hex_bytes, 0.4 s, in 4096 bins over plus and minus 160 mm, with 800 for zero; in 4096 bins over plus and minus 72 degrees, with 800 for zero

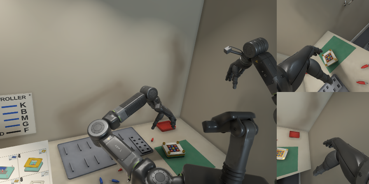R 499 305 945, 0 100 0, 14 0 99, 96, tips 15 -12 123, 21 106 124, 4 106 125, -13 107 122, -28 104 102. L 197 588 927, 0 100 0, -97 0 -24, 96, tips 15 13 123, 21 -106 124, 4 -106 125, -13 -107 121, -28 -104 102. Base. Camera 1599, 4 39 92, 99 -10 0

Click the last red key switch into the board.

done
